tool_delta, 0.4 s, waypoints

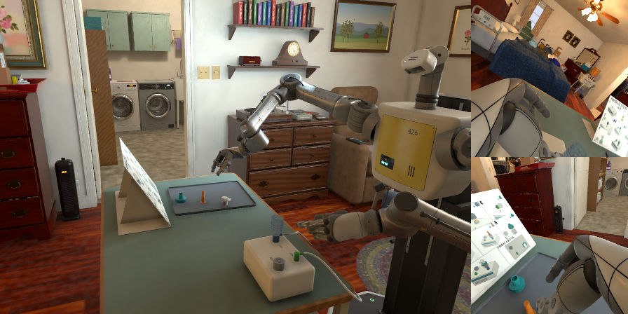R -77 513 1389, -54 76 -37, -57 0 82, 14, tips 15 29 134, 16 72 136, 7 47 80, -11 43 72. L 215 447 826, -59 34 73, 78 1 63, 39, tips 12 -13 134, 16 -89 135, 7 -48 80, -11 -43 71. Base. Camera 658, 1 31 95, 100 -2 0

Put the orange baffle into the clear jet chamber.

R495508516500500500501t500501500i500500500m500499500r500500500 L500500500500500500499t500500500i500500500m500500500r500500500 B500501500
